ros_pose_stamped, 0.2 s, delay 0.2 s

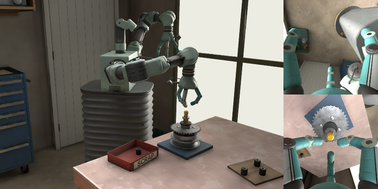R 438 -351 224, 0 1 -100, 23 97 1, 36, tips 0 -29 133, 21 12 132, -21 12 132. L 291 248 398, 0 0 -100, 0 -100 0, 142, tips 0 82 147, 71 -41 147, -71 -41 147. Base. Camera 442 -1701 636, -16 95 -26, 99 17 0
right_pose: {position: {x: 0.4376, y: -0.3514, z: 0.2236}, orientation: {x: -0.116, y: -0.993, z: -0.004, w: 0.001}}
right_gripper: {position: 0.0358}
right_thumb: {thumb_x: 0.0000, thumb_y: -0.0289, thumb_z: 0.1331}
right_index: {index_x: 0.0211, index_y: 0.0123, index_z: 0.1322}
right_middle: {middle_x: -0.0211, middle_y: 0.0123, middle_z: 0.1322}
left_pose: {position: {x: 0.2907, y: 0.2477, z: 0.3981}, orientation: {x: 1.000, y: 0.000, z: -0.001, w: 0.000}}
left_gripper: {position: 0.1421}
left_thumb: {thumb_x: 0.0000, thumb_y: 0.0820, thumb_z: 0.1466}
left_index: {index_x: 0.0711, index_y: -0.0410, index_z: 0.1465}
left_middle: {middle_x: -0.0711, middle_y: -0.0410, middle_z: 0.1465}
base: {forward: 0.0000, left: 0.0000, turn_left: 0.000}

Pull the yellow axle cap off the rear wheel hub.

right_pose: {position: {x: 0.4374, y: -0.3552, z: 0.2132}, orientation: {x: -0.116, y: -0.993, z: -0.003, w: 0.000}}
right_gripper: {position: 0.0149}
right_thumb: {thumb_x: 0.0000, thumb_y: -0.0208, thumb_z: 0.1302}
right_index: {index_x: 0.0048, index_y: 0.0029, index_z: 0.1222}
right_middle: {middle_x: -0.0048, middle_y: 0.0029, middle_z: 0.1222}
left_pose: {position: {x: 0.2905, y: 0.2480, z: 0.3981}, orientation: {x: 1.000, y: 0.000, z: -0.001, w: 0.000}}
base: {forward: -0.0001, left: -0.0001, turn_left: 0.000}
